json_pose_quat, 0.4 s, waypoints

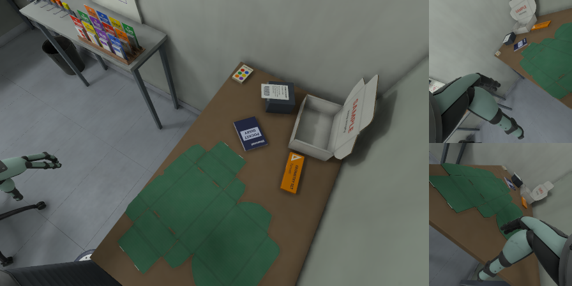R 372 -353 876, 0 0 -100, 100 0 0, 81, tips 13 -10 103, 18 89 104, 3 90 105. L 488 51 1086, 0 0 -100, -100 0 0, 81, tips 13 10 103, 18 -89 104, 3 -90 105. Base. Camera 624 -357 1574, 35 25 -90, 60 -80 1
{"right": {"position": [0.372, -0.353, 0.876], "rotation": [0.002, -0.707, -0.708, 0.000], "gripper": 0.081, "thumb": [0.013, -0.010, 0.103], "index": [0.018, 0.089, 0.104], "middle": [0.003, 0.090, 0.105]}, "left": {"position": [0.488, 0.051, 1.086], "rotation": [0.001, -0.707, 0.707, 0.002], "gripper": 0.081, "thumb": [0.013, 0.010, 0.103], "index": [0.018, -0.089, 0.104], "middle": [0.003, -0.090, 0.105]}, "base": [0.000, 0.000, 0.000]}

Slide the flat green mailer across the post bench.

{"right": {"position": [0.373, -0.352, 0.876], "rotation": [0.001, -0.707, -0.708, 0.001]}, "left": {"position": [0.489, 0.052, 1.086], "rotation": [0.000, -0.707, 0.707, 0.001]}, "base": [0.027, 0.088, -0.156]}
